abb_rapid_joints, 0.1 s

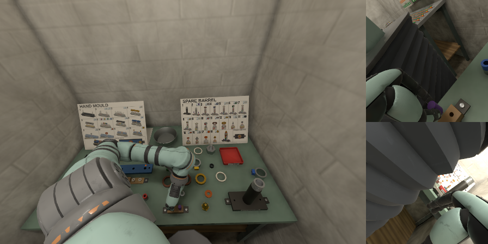R joints -48 20 -5 131 89 -59 -66, 154 -175 13, 24 27 -93, 51 78 36, 81, tips 13 -10 103, 18 89 104, 3 90 105. L joints 12 62 -36 133 129 -119 -43, 166 245 77, -7 12 -99, 83 56 0, 3, tips 12 -27 104, 13 -48 105, 6 -37 55. Torso joints 299. Base. Head 45 36. Camera 88 62 640, 53 57 -63, 70 -71 -5
T_ROB_R: MoveAbsJ [-47.9,19.7,-5.0,131.4,89.1,-59.1,-66.1], vmax, fine, tool0;
T_ROB_R: g_MoveTo 80.6;
T_ROB_R: Set_thumb [12.7,-10.4,103.3];
T_ROB_R: Set_index [17.8,89.0,104.3];
T_ROB_R: Set_middle [3.4,89.6,105.3];
T_ROB_L: MoveAbsJ [11.6,61.9,-36.1,133.2,128.9,-119.2,-43.4], vmax, fine, tool0;
T_ROB_L: g_MoveTo 2.8;
T_ROB_L: Set_thumb [12.4,-27.2,104.3];
T_ROB_L: Set_index [13.3,-48.2,105.3];
T_ROB_L: Set_middle [5.7,-37.0,54.6];
Set_torso [299.2];
Set_base [0.0,0.0,0.0];
Set_head [44.9,36.0];

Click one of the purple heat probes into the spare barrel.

T_ROB_R: Set_thumb [12.6,-10.3,103.3];
T_ROB_L: MoveAbsJ [11.5,62.4,-31.7,132.8,129.1,-112.1,-38.1], vmax, fine, tool0;
T_ROB_L: g_MoveTo 0.0;
T_ROB_L: Set_thumb [13.5,-40.1,99.6];
T_ROB_L: Set_index [15.3,-35.0,100.1];
T_ROB_L: Set_middle [5.6,-37.0,53.7];
Set_base [0.1,-0.2,0.0];
Set_head [44.8,36.0];
